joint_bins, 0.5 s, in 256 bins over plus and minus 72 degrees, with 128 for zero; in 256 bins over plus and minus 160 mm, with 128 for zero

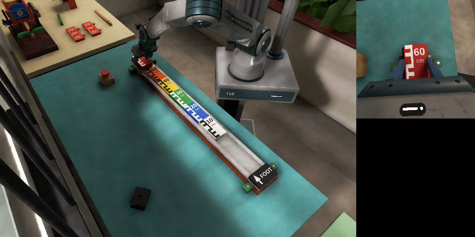R joints 38 51 -64 122 65 21 -4, -6 -493 57, -39 -33 -86, -66 75 1, 55. Torso joints 526. Base. Camera 998 -218 785, -65 -6 -75, -9 100 -1

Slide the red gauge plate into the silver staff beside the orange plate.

115 127 127 137 129 125 134 104 128 128 128 128
